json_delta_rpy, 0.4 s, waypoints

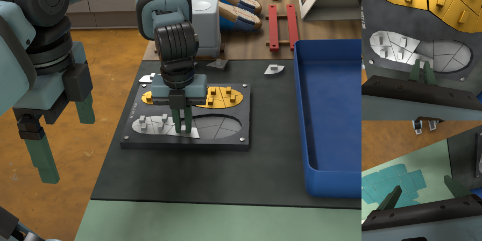R 424 -145 299, 0 0 -100, 0 100 0, 110. L 467 236 37, 0 0 -100, 100 10 0, 11. Base. Camera 715 -590 695, -23 77 -60, 97 23 -9

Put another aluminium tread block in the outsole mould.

{"left": {"position": {"x": 0.0, "y": 0.0, "z": 3.5}, "rotation": {"roll": -0.1, "pitch": -0.1, "yaw": -0.6}, "grip": 0.21}, "base": {"forward": 0.1, "left": 0.3, "turn_left": 0.0}}
